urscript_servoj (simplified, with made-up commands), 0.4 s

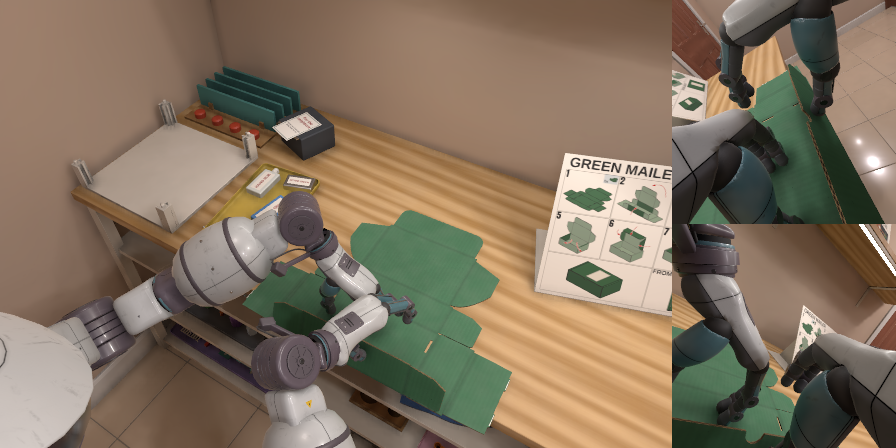R joints 40 10 -39 125 -39 -91 49, 655 -48 887, 45 -16 -88, 82 -33 48, 89, tips 22 0 153, 30 109 155, 6 111 155. L joints 65 26 -36 98 65 -85 -36, 695 44 824, -1 4 -100, -18 98 4, 69, tips 21 -13 153, 30 -101 154, 6 -103 154. Torso joints 438. Base. Camera 156 -316 1770, 56 40 -72, 55 -84 -4
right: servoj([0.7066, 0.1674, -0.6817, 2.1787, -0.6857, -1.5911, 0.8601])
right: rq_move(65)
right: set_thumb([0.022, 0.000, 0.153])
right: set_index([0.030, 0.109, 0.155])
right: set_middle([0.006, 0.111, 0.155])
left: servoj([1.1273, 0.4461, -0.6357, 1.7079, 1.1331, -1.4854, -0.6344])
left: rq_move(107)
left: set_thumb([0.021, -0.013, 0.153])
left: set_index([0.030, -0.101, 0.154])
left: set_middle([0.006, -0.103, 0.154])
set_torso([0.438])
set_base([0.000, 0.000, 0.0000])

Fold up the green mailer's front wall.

right: servoj([0.7548, 0.1378, -0.6456, 2.0944, -0.6473, -1.6431, 0.8777])
right: rq_move(100)
right: set_thumb([0.022, 0.008, 0.155])
right: set_index([0.030, 0.107, 0.155])
right: set_middle([0.006, 0.109, 0.155])
left: servoj([1.1357, 0.4391, -0.6664, 1.6891, 1.0976, -1.4984, -0.6280])
left: rq_move(92)
left: set_thumb([0.021, -0.012, 0.153])
left: set_index([0.031, -0.111, 0.156])
left: set_middle([0.005, -0.108, 0.156])
set_torso([0.436])
set_base([0.000, 0.000, -0.0004])
